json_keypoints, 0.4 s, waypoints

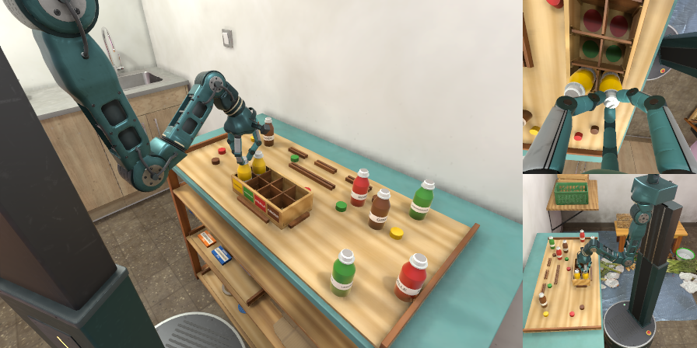R 387 -155 141, 0 1 -100, -64 76 1, 18, tips 0 -16 153, 17 10 152, -15 8 152. Base. Camera -266 -475 577, 76 31 -57, 35 -94 -4
{"arm": {"points": [387.0, -155.9, 261.3, 399.3, -169.6, 141.2, 374.5, -140.1, 141.5], "thumb": [0.0, -15.9, 152.5], "index": [17.2, 10.0, 152.2], "middle": [-14.6, 8.4, 152.1]}, "base": [0.0, 0.0, 0.000]}

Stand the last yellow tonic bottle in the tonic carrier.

{"arm": {"points": [386.5, -155.3, 264.6, 400.2, -170.6, 144.5, 372.7, -138.0, 144.8], "thumb": [0.0, -18.4, 152.6], "index": [18.5, 10.6, 152.4], "middle": [-17.2, 9.8, 152.1]}, "base": [-0.2, 0.0, 0.000]}
